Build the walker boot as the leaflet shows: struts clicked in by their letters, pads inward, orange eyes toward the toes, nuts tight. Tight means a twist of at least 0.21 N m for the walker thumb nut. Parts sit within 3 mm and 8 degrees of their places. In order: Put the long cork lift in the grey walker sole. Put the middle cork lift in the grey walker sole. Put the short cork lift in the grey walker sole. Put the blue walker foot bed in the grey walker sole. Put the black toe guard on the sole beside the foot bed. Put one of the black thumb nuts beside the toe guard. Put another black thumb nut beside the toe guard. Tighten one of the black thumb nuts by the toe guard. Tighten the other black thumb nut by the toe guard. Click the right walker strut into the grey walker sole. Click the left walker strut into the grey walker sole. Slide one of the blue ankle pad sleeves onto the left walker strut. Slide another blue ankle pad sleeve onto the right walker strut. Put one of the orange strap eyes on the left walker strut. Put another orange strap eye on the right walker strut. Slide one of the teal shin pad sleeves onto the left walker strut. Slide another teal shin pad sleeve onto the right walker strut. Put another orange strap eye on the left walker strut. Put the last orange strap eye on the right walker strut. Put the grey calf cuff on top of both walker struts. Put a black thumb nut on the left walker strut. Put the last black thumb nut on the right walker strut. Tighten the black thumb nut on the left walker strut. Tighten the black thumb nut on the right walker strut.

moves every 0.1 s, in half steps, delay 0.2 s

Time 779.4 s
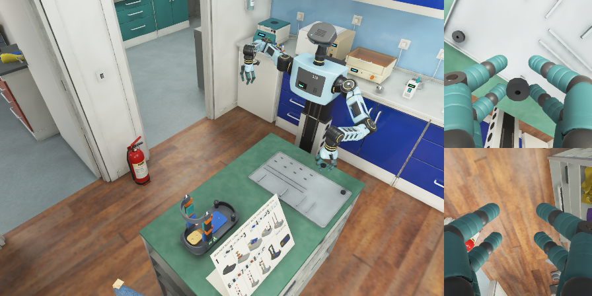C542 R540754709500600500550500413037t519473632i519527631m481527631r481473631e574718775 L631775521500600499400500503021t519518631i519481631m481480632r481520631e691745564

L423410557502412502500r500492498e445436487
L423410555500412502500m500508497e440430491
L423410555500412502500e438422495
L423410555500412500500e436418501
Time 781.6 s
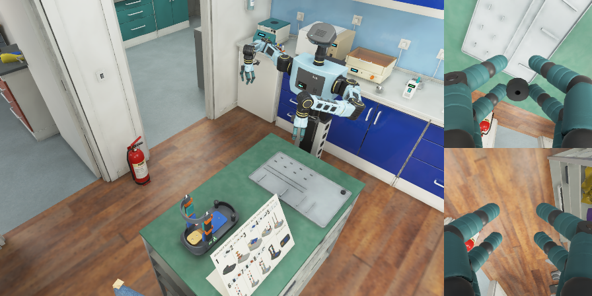C542 R539754710500600500550500413037t519473632i519527631m481527631r481473631e573719776 L596744545501600499476499403021t519518631i519481631m481480631r481519631e666713564

B497491504
B497490504
Lm500512497 B497490504
B496490504
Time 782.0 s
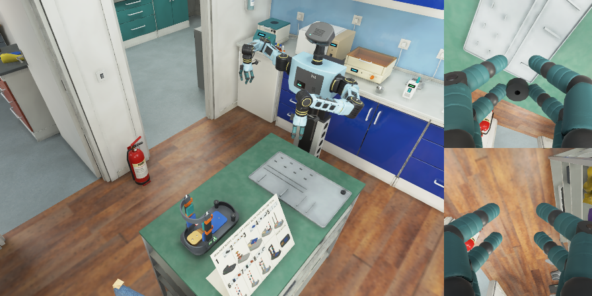C542 R537754712500600500551500414037t519473632i519527631m481527631r481473631e571719779 L596744548501600499477499403021t519518631i519481631m481480631r481519631e665713567

B496490505
B497490504
Lm500513496 B497491504
L502500500 B497491503
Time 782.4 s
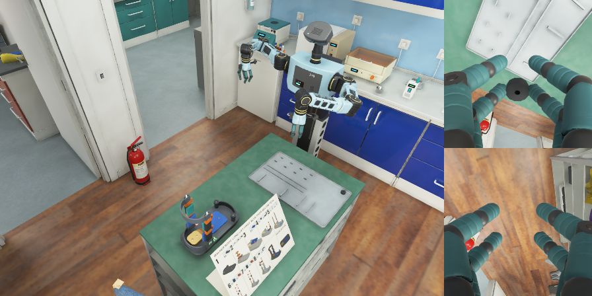C542 R535754715500600500552500414037t519473632i519527631m481527631r481473631e568719782 L595744551501600499478499402021t519518631i519481631m481480632r481519631e665713571

B497492503
Lr500489496 B498493503
B498495502
Lm500513495 B499497502
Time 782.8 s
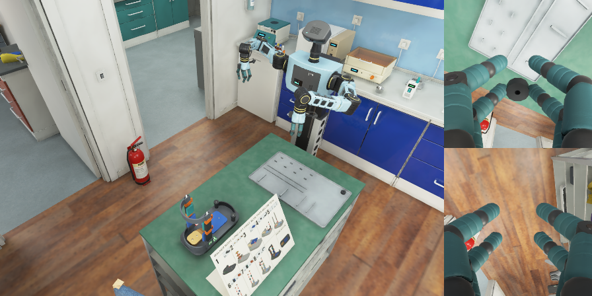C542 R533754717500600500552500415037t519473632i519527631m481527631r481473631e565719784 L595744554501600499479499402021t519518631i519481631m481481632r481519631e664713575

hold
B500499501
Lm500513495r500488496 B499498500
B499497501
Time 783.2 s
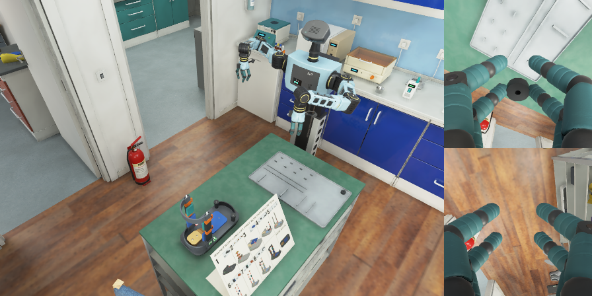C542 R532754718500600500553500415037t519473632i519527631m481527631r481473631e565719784 L595743555501600499479499402021t519518631i519481631m481481631r481519631e664713575

Lr500487496 B498496502
B498494503
B497492503
B497491503
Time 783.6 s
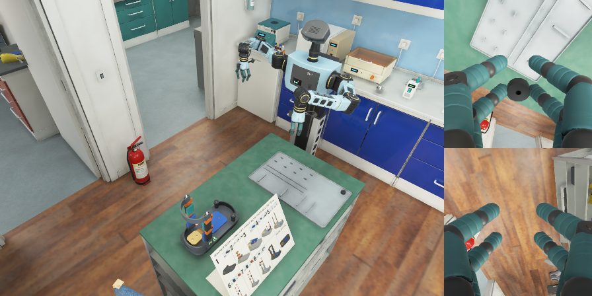C542 R532754718500600500553500415037t519473632i519527631m481527631r481473631e563719786 L595744555501600499480499402021t519518631i519481631m481481631r481520631e664713577

Lr500486495 B497491503
B497490504
B497490504
B497490505
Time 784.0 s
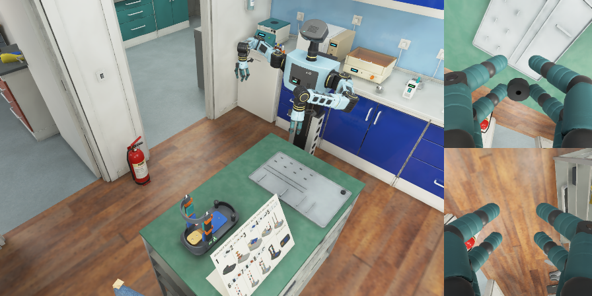C542 R530754721500600500554500416037t519473632i519527631m481527631r481473631e561719788 L594744559501600499481499402021t519518631i519481631m481481631r481520631e663713581

Lr500486495 B497490504
B496490504
Lr500485495 B497491503
B497492503
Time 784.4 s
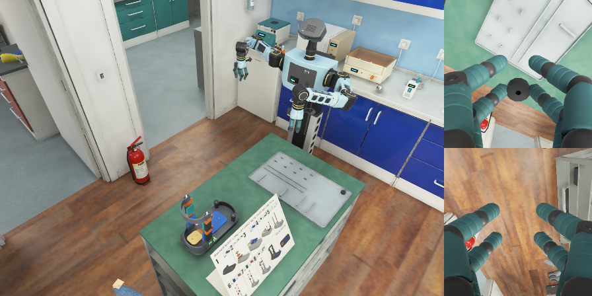C542 R527754723500600500555500416037t519473632i519527631m481527631r481473631e557719791 L594744561501600499482499402021t519518631i519481631m481481631r481519631e662713585

B498493503
B498494503
B499496502
Lr500485495
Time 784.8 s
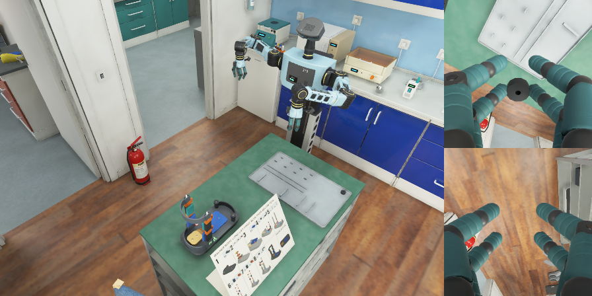C542 R526754725500600500556500417037t519473632i519527631m481527631r481473631e556719793 L593744564501600499483499402021t519518631i519481631m481481631r481519631e662713587

B499499500
hold
B499497501
Lm500514495r500485495 B499496502
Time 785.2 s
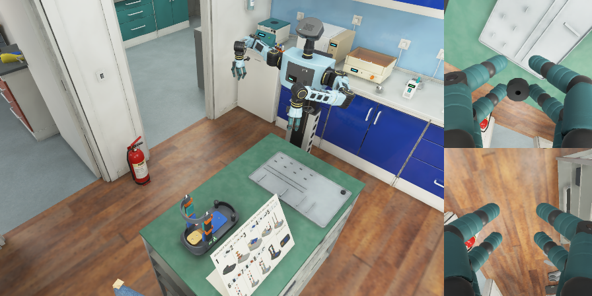C542 R525754725500600500556500417037t519473632i519527631m481527631r481473631e555719794 L593744565501600499483499401021t519518631i519481631m481481631r481519631e662713588

B498494503
B498493503
Lr500484495 B497492503
B497491504
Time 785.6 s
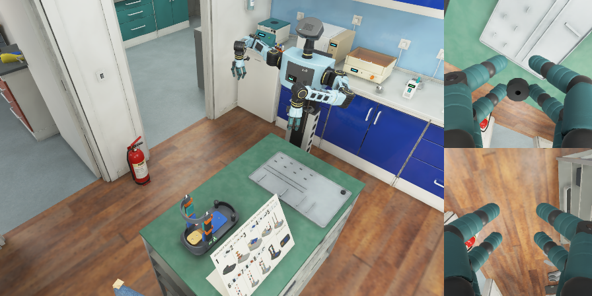C542 R524754726500600500556500417037t519473632i519527631m481527631r481473631e554719794 L593744566501600499483499401021t519518631i519481631m481481631r481519631e662713590

B497490504
B497490504
B496490504
B496490504
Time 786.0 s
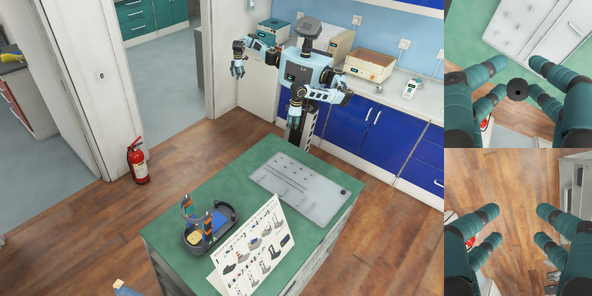C542 R522754728500600500557500418037t519473632i519527631m481527631r481473631e550719797 L593744569501600499485499401021t519518631i519481631m481481631r481519631e661713594

Lm500515495 B497490504
Lr500484494 B497491504
B497491504
B497492503
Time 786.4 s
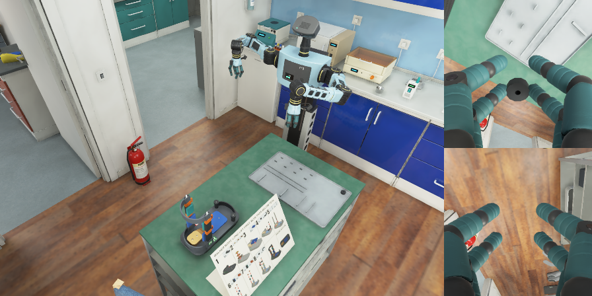C542 R519754731500600500558500419037t519473632i519527631m481527631r481473631e547719800 L592743572501600499486499401021t519518631i519481631m481481631r481519631e660713598

B498494502
B499496502
B499497501
hold
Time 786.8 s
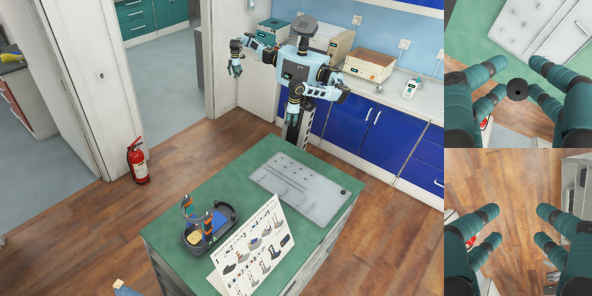C542 R518754733500600500559500419037t519473632i519527631m481527631r481473631e545719802 L592744574501600499486499401021t519518631i519481631m481481631r481519631e659713600

hold
B500498501
Lm500516495 B499496502
B498495503
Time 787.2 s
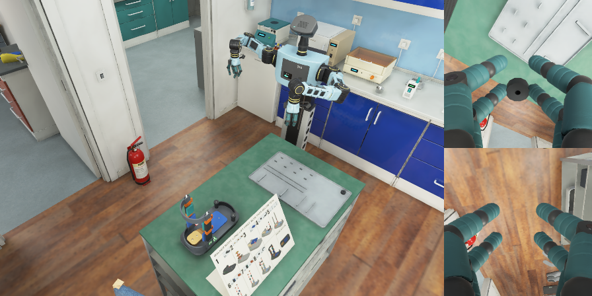C542 R517754733500600500559500419037t519473632i519527631m481527631r481473631e544719802 L592744575501600499487499401021t519518631i519481631m481481631r481519631e659713601

Lm500516494 B498494503
Lr500484493 B497492503
B497491503
B497490504
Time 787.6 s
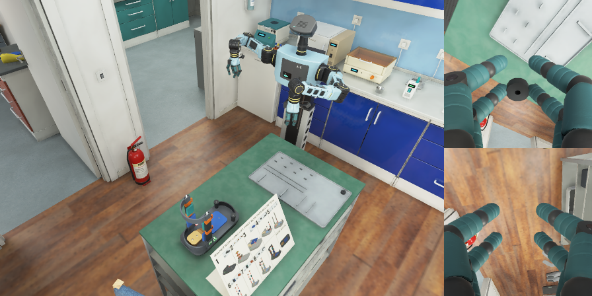C542 R516754734500600500560500420037t519473632i519527631m481527631r481473631e543719803 L592744576501600499487499401021t519518631i519481631m481481631r481519631e659713603

B497490504
Lr500484494 B496490504
Lm500517494 B496490504
B497490504
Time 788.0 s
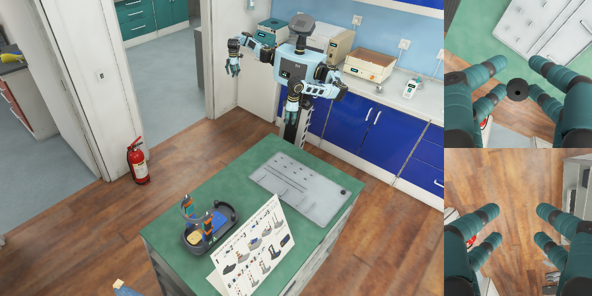C542 R513754736500600500560500420037t519473632i519527631m481527631r481473631e539719806 L591744580501600499488499401021t519518631i519481631m481481631r481519631e658713607

B497490504
B497491504
Lm500517493 B497492503
B498494503
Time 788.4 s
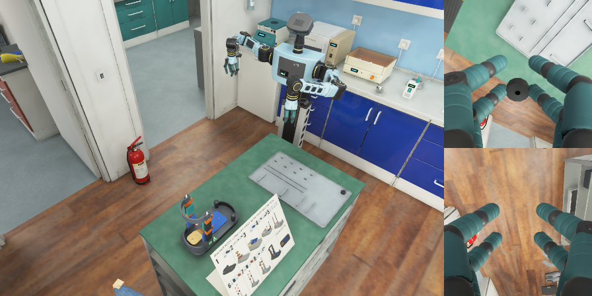C542 R511754738500600500561500421037t519473632i519527631m481527631r481473631e536719808 L590743582501600499489499401021t519518631i519481631m481481631r481519631e657713610

B498495502
B499496502
hold
hold
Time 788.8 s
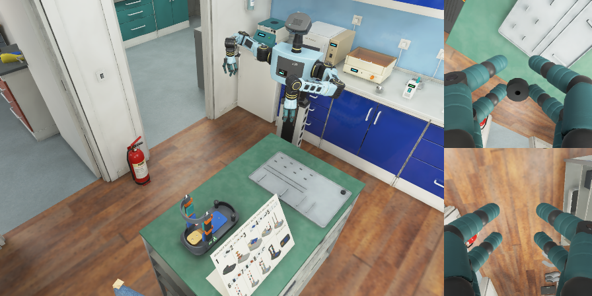C542 R509754740500600500562500421037t519473632i519527631m481527631r481473631e534719810 L590744585501600499490499400021t519518631i519481631m481481631r481519631e656713613

B499499500
Lr500483495 B499497501
B498495502
Lm500517493 B498494503
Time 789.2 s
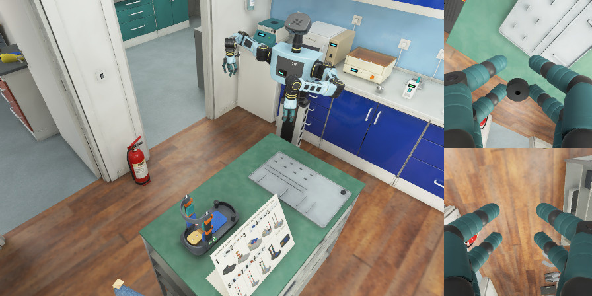C542 R509754740500600500562500422037t519473632i519527631m481527631r481473631e533719810 L589744585501600499490499400021t519518631i519481631m481481631r481519631e656713614

Lm500517493 B497493503
B497492503
B497491503
Lr500482493 B497490504
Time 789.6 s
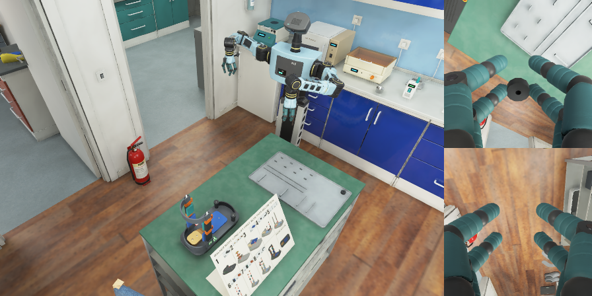C542 R508754741500600500563500422037t519473632i519527631m481527631r481473631e532719812 L589744587501600499491499400021t519518631i519481631m481482631r481519632e655713616

Lm500517494 B497489504
B496489505
B496490504
B497491504
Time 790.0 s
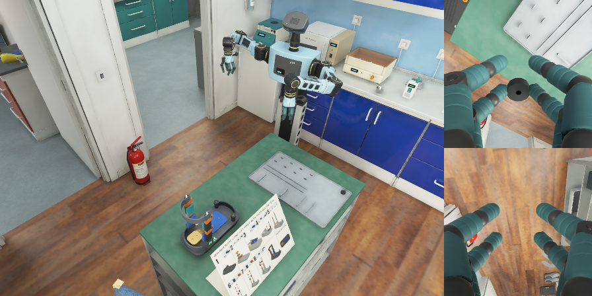C542 R505754744500600500563500423037t519473632i519527631m481527631r481473631e527719815 L588744590501600499492499400021t519518631i519481631m481482631r481519632e654713621

Lr500482493 B497491503
Lr500482492 B497492504
B498493503
B499495502
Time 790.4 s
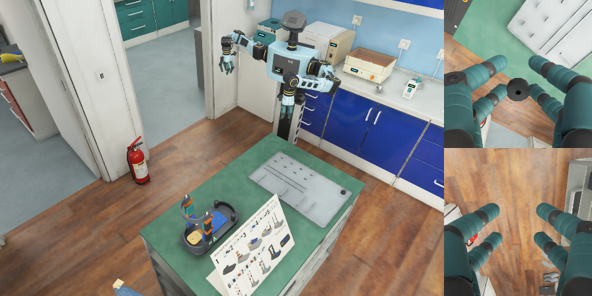C542 R503754746500600500564500423037t519473632i519527631m481527631r481473631e525719816 L588743593501600499493499400021t519518631i519481631m481481631r481519632e653713623

B499496501
B499497501
Lr500482493
B499499501
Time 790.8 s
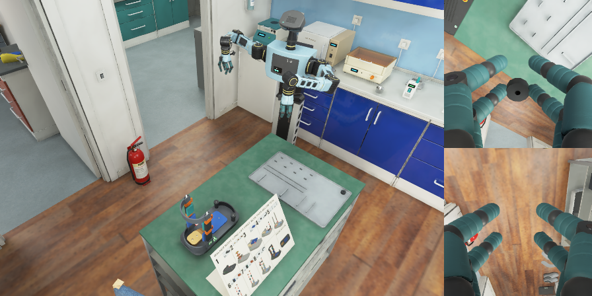C542 R501754747500600500565500424037t519473632i519527631m481527631r481473631e523719818 L587744595501600499494499400021t519518631i519481631m481481631r481519631e652713625

B499497502
B498494503
B497492503
Lm500518493 B497491503
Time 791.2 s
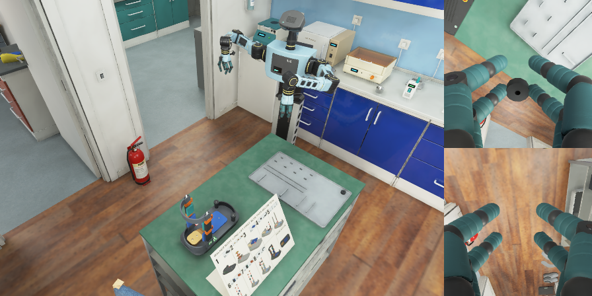C542 R501754747500600500565500424037t519473632i519527631m481527631r481473631e522719818 L587744595501600499494499400021t519518631i519481631m481481631r481519631e652713626

B497491503
B497491504
B497491504
B497491504
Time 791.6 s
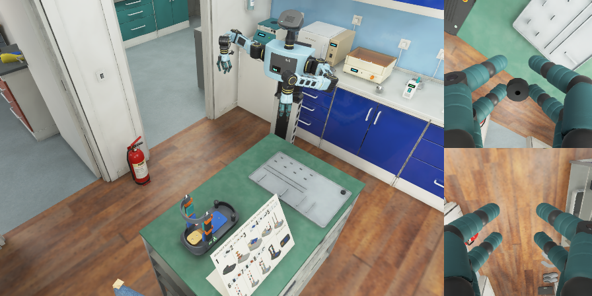C542 R498754749500600500566500425037t519473632i519527631m481527631r481473631e519719820 L586743598501600499495499400021t519518631i519481631m481481631r481519631e651713630

Lm500519493 B497493503
B498495502
hold
hold
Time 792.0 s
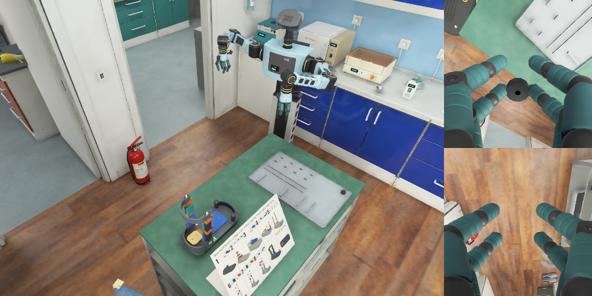C542 R496754750500600500567500425037t519473632i519527631m481527631r481473631e516719822 L585744600501600499496499400021t519518631i519481631m481481631r481519631e650713633

B501499500
B502498501
B502498502
B503497502
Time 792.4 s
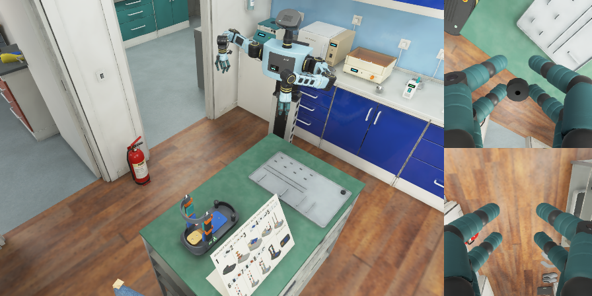C542 R496754751500600500567500425037t519473632i519527631m481527631r481473631e515719822 L585744601501600499496499400021t519518631i519481631m481481631r481519631e649713633

B504496502
Lr500482494 B505496502
B505496502
B506495503
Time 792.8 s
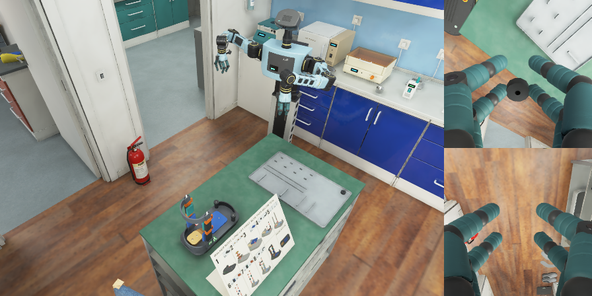C542 R494754750500600500567500426037t519473632i519527631m481527631r481473631e514719821 L584744601501600499497499400021t519518631i519481631m481481631r481519631e649713633

Lm500519493 B506494503
Lr500481493 B507493503
B507493503
B508492504
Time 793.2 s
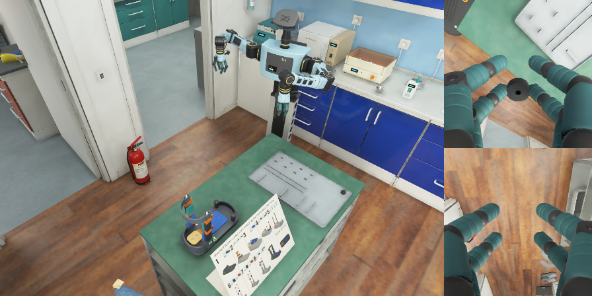C542 R491754748500600500568500426037t519473632i519527631m481527631r481473631e509719820 L582744599501600499498499400021t519518631i519481631m481481631r481519631e646713633

B508492504
B508492504
B508493504
B508493504
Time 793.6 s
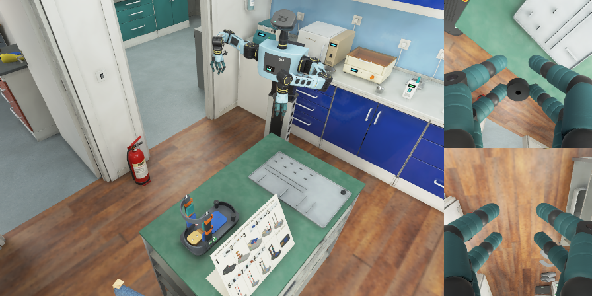C542 R486754746500600500568500427037t519473632i519527631m481527631r481473631e504719817 L579744598501600499499499400021t519518631i519481631m481481631r481519631e643713632

Lr500480492 B508492504
B508492504
B508492504
B508493504
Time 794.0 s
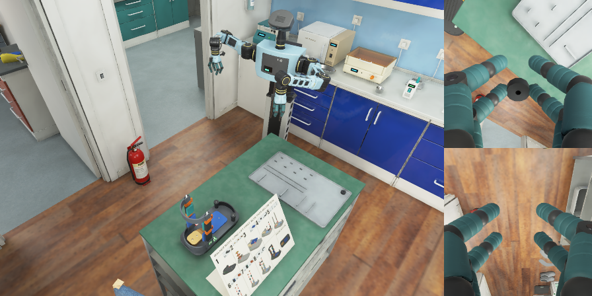C542 R483754743500600500569500428037t519473632i519527631m481527631r481473631e500719816 L577744597501600499500499400021t519518631i519481631m481481631r481519631e640713631

B508493504
B507494504
B506494503
B506494503
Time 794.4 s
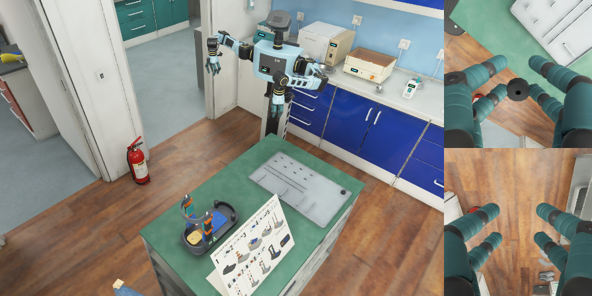C542 R478754741500600500570500429037t519473632i519527631m481527631r481473631e495719813 L574744595501600499501499400021t519518631i519481631m481481631r481519631e637713631

B505495503
B504496502
Lr500480491 B504497502
B504497501
